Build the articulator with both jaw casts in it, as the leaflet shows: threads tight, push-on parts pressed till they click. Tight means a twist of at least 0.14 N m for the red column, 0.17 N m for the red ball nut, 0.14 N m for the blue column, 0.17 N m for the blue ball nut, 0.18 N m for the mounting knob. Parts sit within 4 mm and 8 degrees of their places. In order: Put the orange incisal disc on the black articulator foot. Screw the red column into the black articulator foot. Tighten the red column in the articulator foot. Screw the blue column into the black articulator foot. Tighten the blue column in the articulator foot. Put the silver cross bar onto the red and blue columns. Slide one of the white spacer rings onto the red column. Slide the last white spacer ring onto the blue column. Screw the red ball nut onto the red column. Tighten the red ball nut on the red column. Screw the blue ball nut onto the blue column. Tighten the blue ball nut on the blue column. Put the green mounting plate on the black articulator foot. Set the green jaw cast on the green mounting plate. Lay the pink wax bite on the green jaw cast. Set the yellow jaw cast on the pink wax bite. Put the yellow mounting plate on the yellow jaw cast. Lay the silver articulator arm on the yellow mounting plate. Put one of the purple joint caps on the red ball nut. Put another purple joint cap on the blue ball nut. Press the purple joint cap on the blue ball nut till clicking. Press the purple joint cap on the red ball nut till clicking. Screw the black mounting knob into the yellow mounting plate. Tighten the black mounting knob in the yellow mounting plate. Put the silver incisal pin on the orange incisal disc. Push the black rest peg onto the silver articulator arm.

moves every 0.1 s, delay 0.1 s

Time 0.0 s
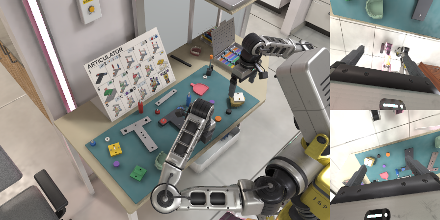C549 R572710463500600500424500435110e631687490 L526729406500600500576500566110e498706347

hold
R500497500 L500497500
R500490500e500491500 L500490500e500491500
R500482500e500482500 L500482500e500482500
R500479500e500478500 L500479500e500478500
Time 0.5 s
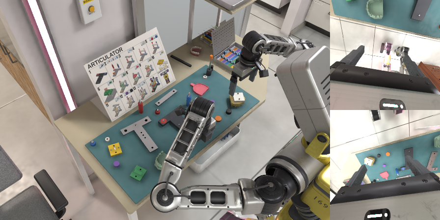C549 R572706463500600500424500435110e631683489 L526725406500600500576500566110e498702348

R500482500e500480500 L500482500e500480499
R500488500e500486501 L500488500e500486499
R500495500 L500495500
hold
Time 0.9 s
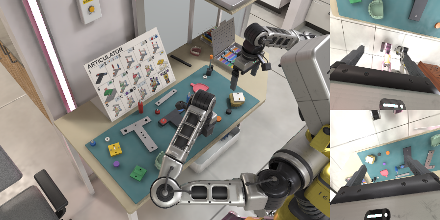C549 R572700463500600500424500435110e631677490 L526719406500600500575500566110e498696347

hold
hold
hold
B500500503
B502500516
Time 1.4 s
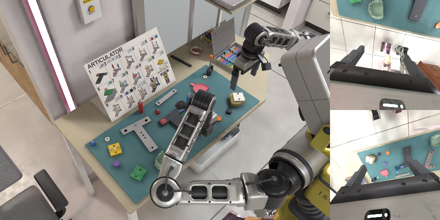C549 R572700463500600500424500435110e631677490 L526719406500600500575500566110e498696347

B505500534
L499500499 B507500549
R498500499 B507500555
L500500499 B506501551
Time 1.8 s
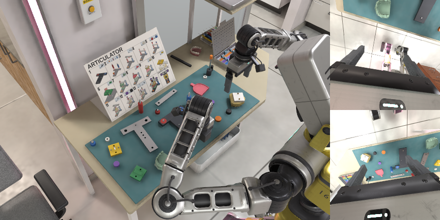C549 R559700457500600500434500425110e614677491 L521719394500600500566500575110e501696333

B505501539
B503500520
R501500501 B506500505
R502500502 L501500502 B517500498
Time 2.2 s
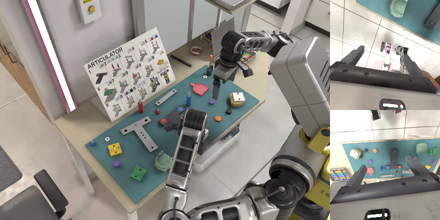C549 R552700453500600500440500420110e604677492 L519719387500600500560500580110e503696325

B533500499
B546500500
B554500500
B556500500
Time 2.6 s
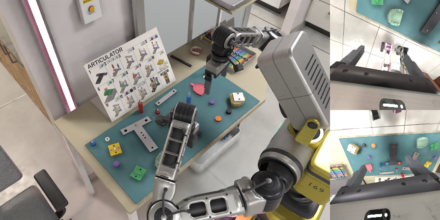C549 R537700465500600500439500420110e590677503 L504719399500600500560500580110e489696336

B553500501
B545500501
B533500500
B518500500
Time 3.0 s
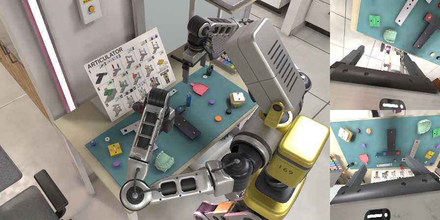C549 R522700476500600500440500420110e574677515 L489720411500600500560500580110e473696348

B505500495
B501500480
L501499500 B503500463
R500501502 B506499451
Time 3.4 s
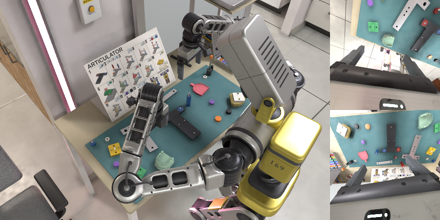C549 R523700480500600500436500423110e578677517 L488719416500600500563500577110e468696356

B507499450
R501500500 B506500460
B504500478
hold
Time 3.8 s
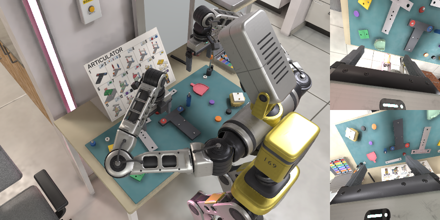C549 R532700490500600500427500432110e591677519 L488719431500600500573500568110e462696373

R499500499 L500500499
hold
hold
hold
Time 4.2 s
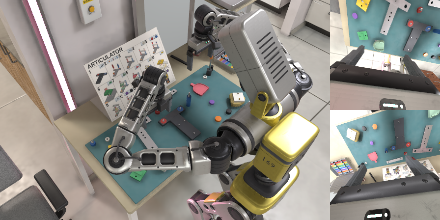C549 R532700490500600500427500432110e590677519 L488719431500600500573500568110e462696372

R504509498e506499502 L497504508e501497503
R508520495e514499505 L494509517500499500460e500494507
R513533493e521498507 L490514527500498500460e500490512
R518543491500500500460e524499507 L486518536500498500460e500487518
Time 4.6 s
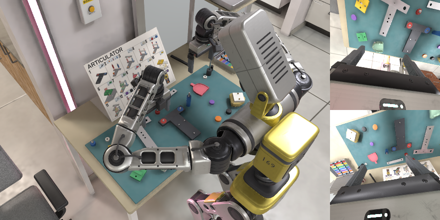C549 R534706489500600500427500432110e595677521 L486722437500600500573500569077e462694375

R520548490500500500460e522508508 L484521541500498500470e501487523
R520550489499500500460e517518508 L483522543501498500500e503494528
R520550489499500500478 L483523543501498501500
R520550489 L483523543501497501500
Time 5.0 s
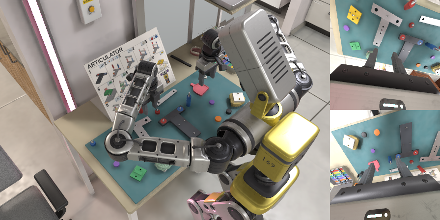C549 R544730484500600500427500432048e603683524 L478732456500600500570500571040e463691388

R520550489 L483523543
R520549489 L483523543500498500500
R521549489 L484523543500497500500
R520548489 L485521541
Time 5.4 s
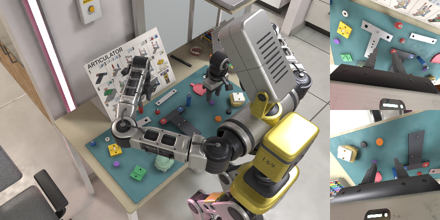C549 R552750480500600500427500432048e608695526 L472741473501600499568500574040e467695404

R517541491 L487518534501498501500
R513531493e503514498 L490514525
R508520495 L494509516
R504510498 L497505509
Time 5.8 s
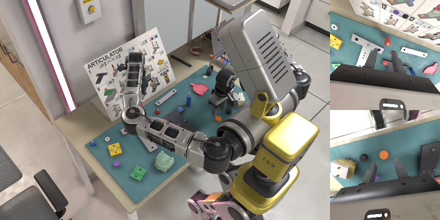C549 R559766476500600500427500432048e610702526 L467748486500600499566500575040e473697415

R502504499 L499502504
hold
hold
hold
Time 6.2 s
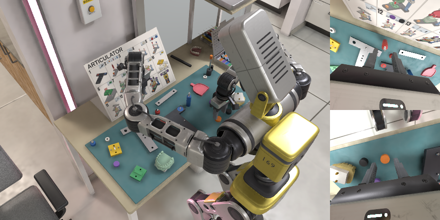C549 R559768476500600500427500432048e610703526 L466749487500600500566500575040e473697416

hold
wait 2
R499507501
R499514501
R500517501
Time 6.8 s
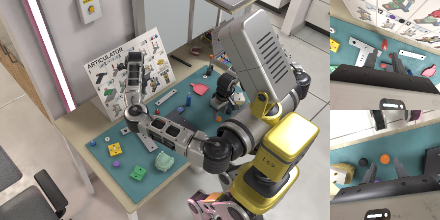C549 R559771476500600500427500432048e610704525 L466749487500600500566500575040e473698416

R500517500
R500512500
R500507500
hold
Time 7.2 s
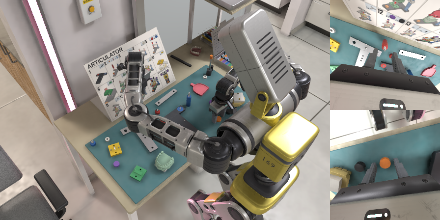C549 R559776476500600500427500432048e610707525 L466749487500600500566500575040e473697416

hold
R500500500500500500460
R500500500500500500460
R500500500500500500460
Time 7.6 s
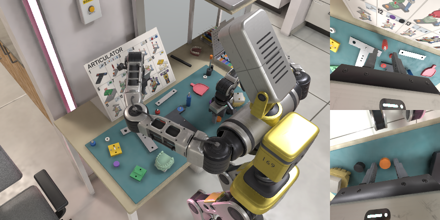C549 R559776476500600500427500432029e610707525 L466749487500600500566500575040e473697416

R500500500500500500490
R500500500500500500490
R500500500500500500490
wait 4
R499492499
R497484498
R492483494
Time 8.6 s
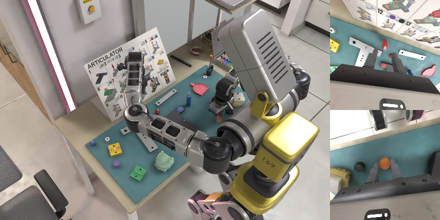C549 R559774476500600500427500432029e610706525 L466749487500600500566500575040e473697416

R487487490
R483490487
R479493484
R471493479
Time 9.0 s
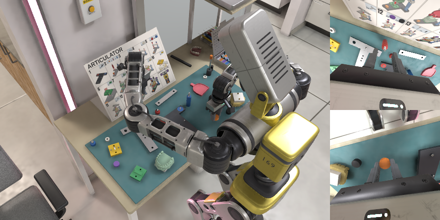C549 R553769471500600500427500432029e599705523 L466749487500600500566500575040e473697416

R465491474
R465491473
R470493476
R478495483
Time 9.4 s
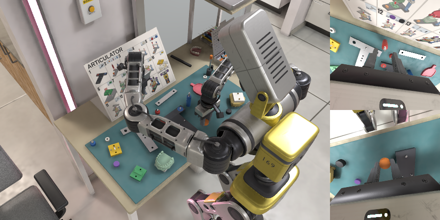C549 R538765460500600500427500432029e581705516 L466749487500600500566500575040e473697416

R485496489
R489497492
R490498493
R491500493
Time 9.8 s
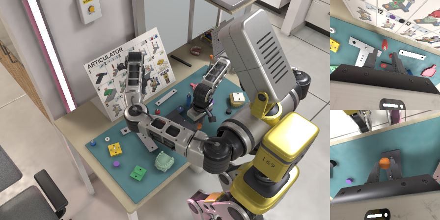C549 R532764455500600500427500432029e575704512 L466749487500600500566500575040e473697416

R491501493
R494502495
R497504498
R499503499
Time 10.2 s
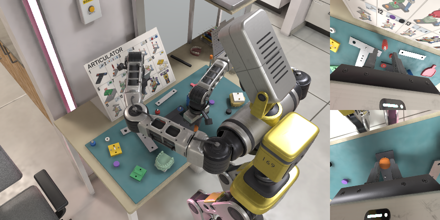C549 R529764453500600500427500432029e572705510 L466749487500600500566500575040e473697416

hold
hold
hold
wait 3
R500508500
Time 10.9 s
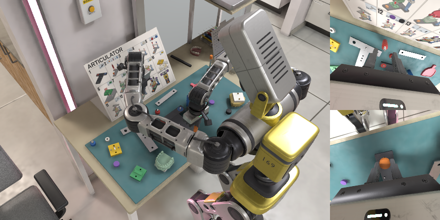C549 R529765452500600500427500432029e572705510 L466749487500600500566500575040e473697416

R501516501
R501517501
R500513501
R500509500
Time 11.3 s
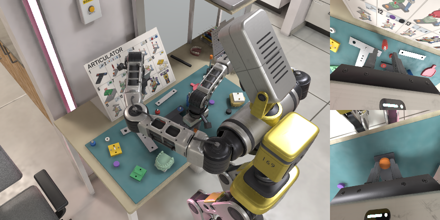C549 R529771453500600500427500432029e573708510 L466749487500600500566500575040e473697416

R500506500
R500503500
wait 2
R500505500
R500507500
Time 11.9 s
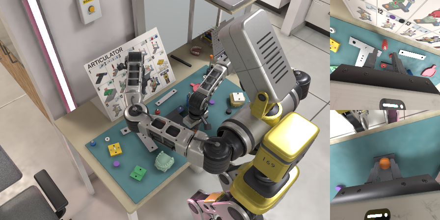C549 R529772453500600500427500432029e573709509 L466749487500600500566500575040e473697416

R500509500
R500510500
R500509500
hold
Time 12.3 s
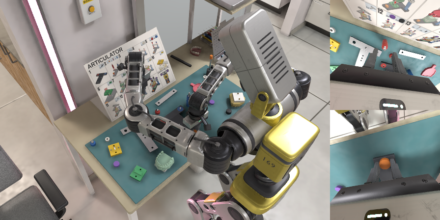C549 R529773453500600500427500432029e573709509 L466749487500600500566500575040e473698416

R500506500
R500503500
R500502500
R500501500
R500500500
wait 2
R500500500500500500511 L500509500500499500500
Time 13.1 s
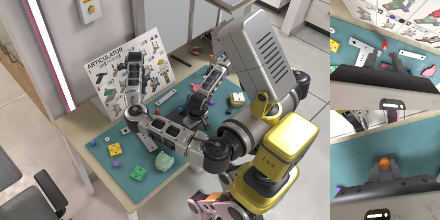C549 R529773453500600500427500432029e573709509 L466749487500600500566500575040e473697416

R500499500 L500520500e500505499
R500491501 L500529500
R500482503 L500532500
R501479508500498500500 L501532500
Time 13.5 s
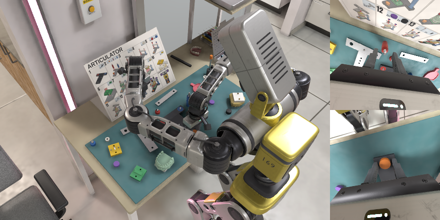C549 R529770453500600500427500432040e573707510 L466758487500600500565500576040e473702416

R502480515500497499500 L500527500
R502483523500497499500 L500518500
R502486529500496500500 L500510500
R503485538500494500500 L500504500
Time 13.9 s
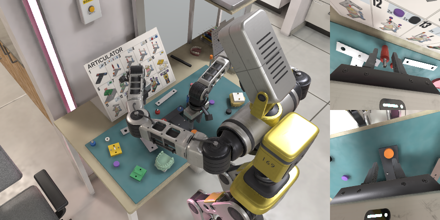C549 R529762461500600500430500429040e579702515 L466768487500600500565500576040e474706416

R504483546500492500500 L500501500500500500460
R504482549500492500500
R504483548501492500500
R504484547501493500500
